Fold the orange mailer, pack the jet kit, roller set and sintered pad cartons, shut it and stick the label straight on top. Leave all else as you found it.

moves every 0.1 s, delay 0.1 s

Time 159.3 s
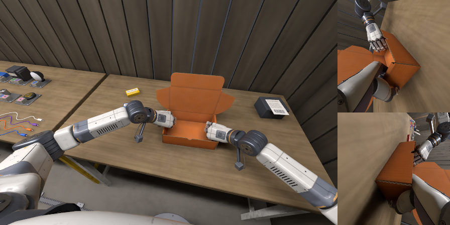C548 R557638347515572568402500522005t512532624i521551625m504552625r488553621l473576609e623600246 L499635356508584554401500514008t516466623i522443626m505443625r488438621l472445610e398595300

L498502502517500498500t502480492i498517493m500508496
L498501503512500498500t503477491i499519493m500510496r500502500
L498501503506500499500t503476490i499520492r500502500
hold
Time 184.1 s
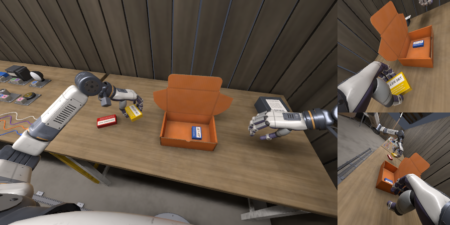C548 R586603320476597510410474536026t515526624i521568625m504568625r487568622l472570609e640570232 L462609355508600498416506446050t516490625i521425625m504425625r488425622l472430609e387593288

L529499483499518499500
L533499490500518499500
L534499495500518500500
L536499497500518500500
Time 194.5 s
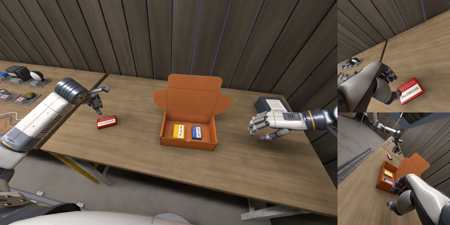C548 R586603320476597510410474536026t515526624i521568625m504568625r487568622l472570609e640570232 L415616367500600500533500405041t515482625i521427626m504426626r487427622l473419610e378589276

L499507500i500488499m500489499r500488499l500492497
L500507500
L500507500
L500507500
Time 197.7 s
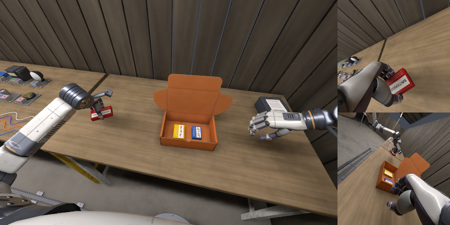C548 R586603320476597510410474536026t515526624i521568625m504568625r487568622l472570609e640570232 L417617365500600500533500406053t516488625i521420625m504420625r487420622l472423609e379591275

hold
hold
L510495496500508500500e496494499
L520489493500515500500
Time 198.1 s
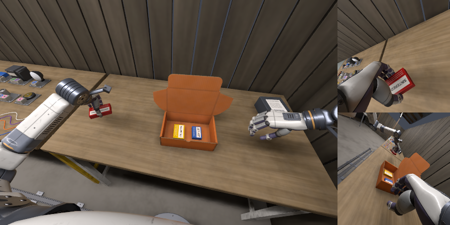C548 R586603320476597509410474536026t515526624i521568625m504568625r487568622l472570609e640570232 L418615364500600499529499404053t516488625i521420625m504420625r487420622l472423609e378590276

L525488492500518500500
L526491491500519500500
L526493491500519500500
L526495491500518499500
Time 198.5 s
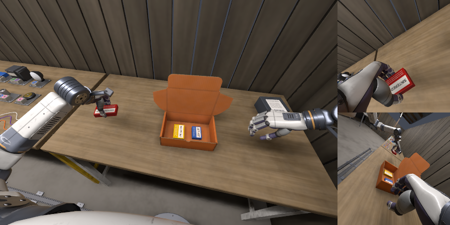C548 R586603320476597509410474536026t515526624i521568625m504568625r487568622l472570609e640570232 L429611361499600500502500400053t516488625i521420625m504420625r487420622l472423609e377588277

L526497491500518499500
L527498491500518500500
L527498492500518500500
L527499492500519499500
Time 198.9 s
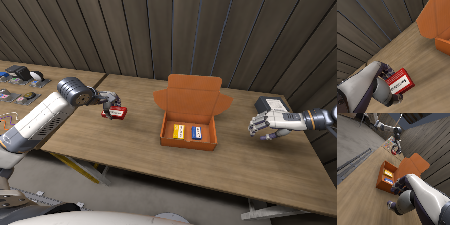C548 R586603320476597509410474536026t515526624i521568625m504568625r487568622l472570609e640570232 L439610357499600500478500403053t516488625i521420625m504420625r487420622l472423609e378588278

L526499491500519499500
L526498491500518500500
L526498491500518500500
L527499491500518499500
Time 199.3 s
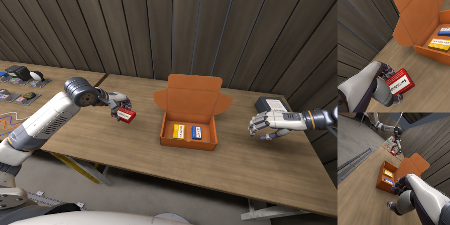C548 R586603320476597509410474536026t515526624i521568625m504568625r487568622l472570609e640570232 L452609353500600500448500414053t516488625i521420625m504420625r487420622l472423609e381590282

L528499492500518499500
L527499493500518500500
L527499495500518500500
L527499496500518500500
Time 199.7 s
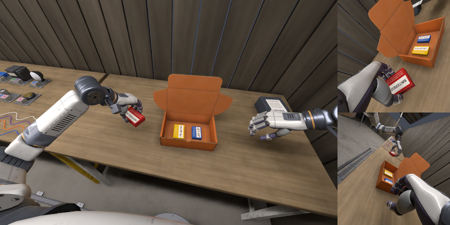C548 R586603320476597509410474536026t515526624i521568625m504568625r487568622l472570609e640570232 L464609350500600500427500432053t516488625i521420625m504420625r487420622l472423609e386592288

L528498496500518500500
L528498497500518500500
L529499497500519499500
L528499498500519499500
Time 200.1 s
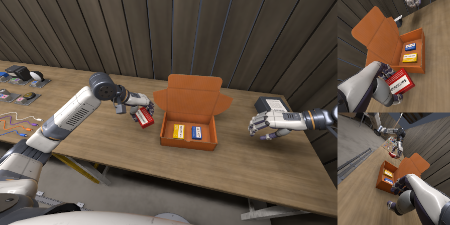C548 R586603320476597509410474536026t515526624i521568625m504568625r487568622l472570609e640570232 L477609348500600500411500455053t516488625i521420625m504420625r487420622l472423609e395595296

L528499498500518500500t499487499m500503500r501503499
L528499498500517500500
L528499498500518500500
L528498498500519499500
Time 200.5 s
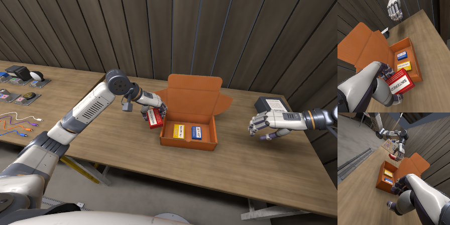C548 R586603320476597509410474536026t515526624i521568625m504568625r487568622l472570609e640570232 L489608348500600500402500481053t515488625i521420625m504420625r488420621l472423609e405596304

L528498498500518500500
L529499498500517500500
L535500498500515500500
L542504498500512500500
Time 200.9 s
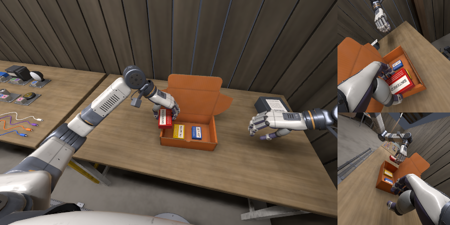C548 R586603320476597509410474536026t515526624i521568625m504568625r487568622l472570609e640570232 L502608347500600500400500507053t515488625i521420625m504420625r488420621l472423609e418595312

L538519499500507500500
L528535502
L514546504
L504548505
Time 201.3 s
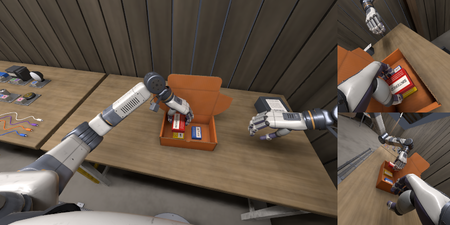C548 R586603320476597509410474536026t515526624i521568625m504568625r487568622l472570609e640570232 L515621347500600499401500513053t515488625i521420625m504420625r488420621l472423609e427600312

L500534503
L500517501
L500509500
L500508500
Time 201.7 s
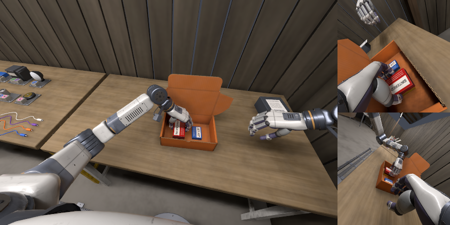C548 R586603320476597510410474536026t515526624i521568625m504568625r487568622l472570609e640570232 L515632348500600500401500513053t515488625i521420625m504420625r488420621l472423609e427603309

L500505500
hold
hold
R480506505505497498500t500497500i500502500m500502500r500503500l500502500 Lt500494500i500503500m500501500r500501500
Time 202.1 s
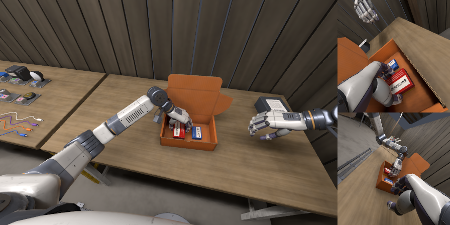C548 R586603320476597510410474536026t515526624i521568625m504568625r487568622l472570609e640570232 L515633348500600500401500513053t515488625i521420625m504420625r488420621l472423609e427604309

R461512511509494496500 L499497499t501500500i500500501m500501500r500501500
R452514514511493495500l500502500 L499479498t500502500i500498500m500498500r500498500l500498500
R453514514511493495500 L499458497t500504500i500496500m500495500r500495500l500495500
R455516513511493495500 L499450496500498499500t499505500i500494500m500493500r500492500l500488500
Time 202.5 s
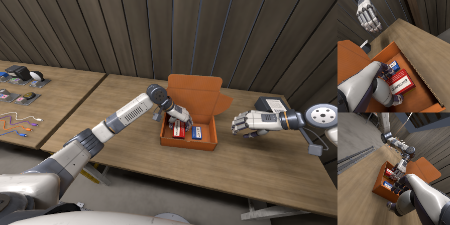C548 R568609326481596521406476523031t515524624i521569625m504569625r487571622l472572609e636580241 L515624347500600500401500513058t516491625i521418625m504418625r488419621l472421609e427601311

R459520513511493495500 L499453495501495499500t499503500i500495500m500495500r500494500
R470531513509495496500 L499461496501490498500
R483540512506497498500 L497469498502486497500t500499500
R494536509 L497473499502483497500
